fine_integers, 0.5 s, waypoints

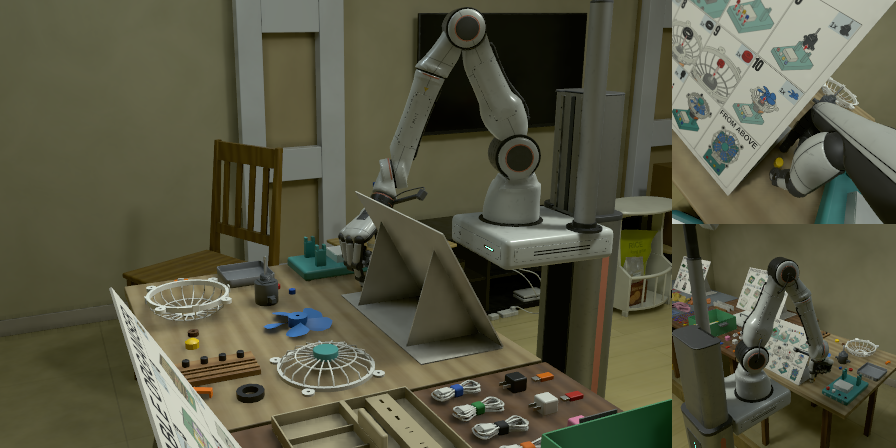R 470 11 23, -5 15 -99, 93 37 1, 18, tips 21 38 176, 22 94 177, 9 61 105, -14 57 94, -31 56 84. Base. Camera 1085 1624 631, -30 -92 -26, -95 31 -1
46971,1074,2340,-16859,-24991,-1454,1812,2127,3819,17646,2180,9373,17749,917,6149,10520,-1421,5687,9389,-3054,5553,8425,0,0,0

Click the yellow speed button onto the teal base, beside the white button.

46916,1100,1948,-16864,-25000,-1479,1672,2141,4048,17722,2180,9373,17849,914,6134,10481,-1424,5690,9420,-2984,5562,8382,-4,-12,-1
